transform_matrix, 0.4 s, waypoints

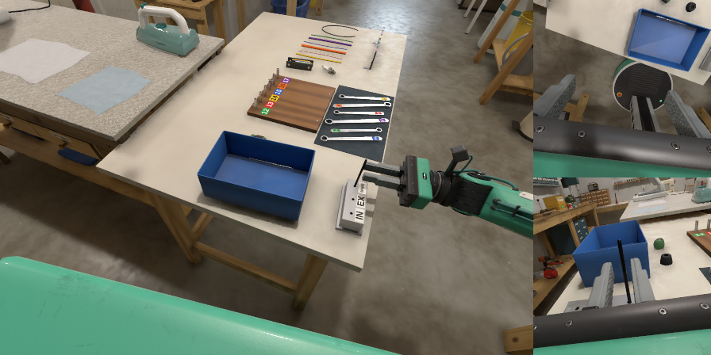R 541 -125 906, 7 100 0, 100 -7 1, 22. L 510 290 1255, 0 0 -100, 0 -100 0, 110. Camera 128 17 1358, 60 14 -79, 22 -97 0
right matrix: -0.008 0.998 0.070 0.541 0.000 -0.070 0.998 -0.125 1.000 0.008 0.000 0.906; gripper: 0.022
left matrix: 1.000 0.000 -0.002 0.510 0.000 -1.000 0.000 0.290 -0.002 0.000 -1.000 1.255; gripper: 0.110

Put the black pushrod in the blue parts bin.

right matrix: -0.007 0.997 0.072 0.542 0.002 -0.072 0.997 -0.114 1.000 0.007 -0.001 0.906
left matrix: 1.000 0.000 -0.001 0.510 0.000 -1.000 0.000 0.289 -0.001 0.000 -1.000 1.256
